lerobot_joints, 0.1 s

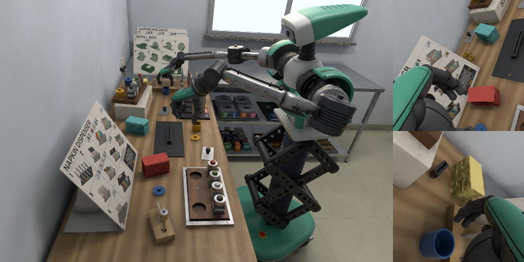R joints 82 54 -81 45 63 -47 17, 640 -584 75, -8 -21 -97, 94 -34 0, 63, tips 15 8 124, 24 86 126, 6 86 126, -10 40 66, -22 39 59. L joints 125 65 -104 93 110 -63 -13, 555 266 304, 1 -1 -100, -76 65 -1, 49, tips 15 -15 124, 23 -79 126, 6 -78 125, -10 -40 66, -21 -39 60. Torso joints 238. Base. Camera 612 1064 751, -10 -84 -53, -99 8 7
{"right_j1.pos": 81.6, "right_j2.pos": 53.7, "right_j3.pos": -81.3, "right_j4.pos": 44.6, "right_j5.pos": 63.4, "right_j6.pos": -46.8, "right_j7.pos": 16.6, "right_grip.pos": 66, "right_thumb_x.pos": 15.2, "right_thumb_y.pos": 7.7, "right_thumb_z.pos": 124.4, "right_index_x.pos": 23.6, "right_index_y.pos": 85.8, "right_index_z.pos": 125.8, "right_middle_x.pos": 6.0, "right_middle_y.pos": 85.8, "right_middle_z.pos": 125.5, "right_ring_x.pos": -10.1, "right_ring_y.pos": 40.3, "right_ring_z.pos": 66.1, "right_little_x.pos": -21.6, "right_little_y.pos": 39.2, "right_little_z.pos": 59.4, "left_j1.pos": 124.6, "left_j2.pos": 64.7, "left_j3.pos": -104.3, "left_j4.pos": 93.3, "left_j5.pos": 110.2, "left_j6.pos": -63.0, "left_j7.pos": -13.4, "left_grip.pos": 51, "left_thumb_x.pos": 15.3, "left_thumb_y.pos": -14.6, "left_thumb_z.pos": 124.4, "left_index_x.pos": 23.4, "left_index_y.pos": -78.6, "left_index_z.pos": 125.6, "left_middle_x.pos": 6.2, "left_middle_y.pos": -78.1, "left_middle_z.pos": 125.3, "left_ring_x.pos": -9.7, "left_ring_y.pos": -40.4, "left_ring_z.pos": 65.7, "left_little_x.pos": -21.4, "left_little_y.pos": -39.3, "left_little_z.pos": 59.7, "t1.pos": 237.6, "forward.pos": 0.0, "left.pos": 0.0, "turn_left.pos": 0.0}

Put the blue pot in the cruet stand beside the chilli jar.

{"right_j1.pos": 81.1, "right_j2.pos": 53.4, "right_j3.pos": -81.3, "right_j4.pos": 44.2, "right_j5.pos": 63.3, "right_j6.pos": -46.4, "right_j7.pos": 16.7, "right_grip.pos": 66, "right_thumb_x.pos": 15.2, "right_thumb_y.pos": 7.9, "right_thumb_z.pos": 124.4, "right_index_x.pos": 23.6, "right_index_y.pos": 86.0, "right_index_z.pos": 125.8, "right_middle_x.pos": 5.9, "right_middle_y.pos": 86.0, "right_middle_z.pos": 125.6, "right_ring_x.pos": -10.2, "right_ring_y.pos": 39.7, "right_ring_z.pos": 65.9, "right_little_x.pos": -20.9, "right_little_y.pos": 39.3, "right_little_z.pos": 59.0, "left_j1.pos": 124.5, "left_j2.pos": 64.6, "left_j3.pos": -104.2, "left_j4.pos": 93.3, "left_j5.pos": 110.2, "left_j6.pos": -63.0, "left_j7.pos": -13.4, "left_grip.pos": 51, "left_thumb_x.pos": 15.7, "left_thumb_y.pos": -14.1, "left_thumb_z.pos": 124.4, "left_index_x.pos": 23.4, "left_index_y.pos": -78.8, "left_index_z.pos": 125.1, "left_middle_x.pos": 6.2, "left_middle_y.pos": -78.0, "left_middle_z.pos": 125.3, "left_ring_x.pos": -9.8, "left_ring_y.pos": -40.4, "left_ring_z.pos": 65.5, "left_little_x.pos": -21.3, "left_little_y.pos": -39.3, "left_little_z.pos": 59.1, "t1.pos": 237.6, "forward.pos": 0.0, "left.pos": 0.0, "turn_left.pos": 0.0}
